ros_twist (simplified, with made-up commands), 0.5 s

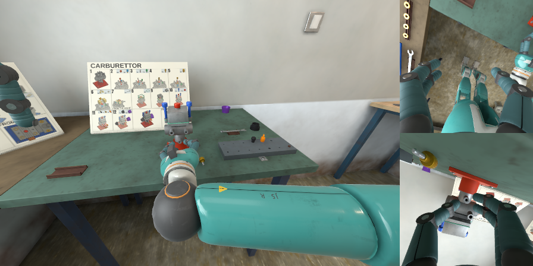R 542 -5 55, 98 -1 -21, -7 93 -37, 23, tips 0 -21 146, 12 20 147, -12 20 147. L 370 239 221, 1 -1 -100, 35 -94 1, 95, tips 0 56 146, 12 -55 147, -12 -56 147. Base. Head -9 29. Camera 198 -14 284, 87 -13 -48, -15 -99 0

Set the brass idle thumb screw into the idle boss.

right_twist: {linear: {x: 0.001, y: 0.002, z: 0.003}, angular: {x: -2.15, y: 0.03, z: 0.46}}
right_gripper: {position: 0.023}
right_thumb: {thumb_x: 0.000, thumb_y: 0.000, thumb_z: 0.000}
right_index: {index_x: 0.000, index_y: 0.000, index_z: 0.000}
right_middle: {middle_x: 0.000, middle_y: 0.000, middle_z: 0.000}
left_twist: {linear: {x: 0.000, y: 0.000, z: 0.000}, angular: {x: 0.00, y: 0.00, z: 0.00}}
left_gripper: {position: 0.095}
left_thumb: {thumb_x: 0.000, thumb_y: 0.000, thumb_z: 0.000}
left_index: {index_x: 0.000, index_y: 0.000, index_z: 0.000}
left_middle: {middle_x: 0.000, middle_y: 0.000, middle_z: 0.000}
cmd_vel: {linear: {x: 0.000, y: 0.000}, angular: {z: 0.000}}
head: {pan: 0.00, tilt: 0.00}
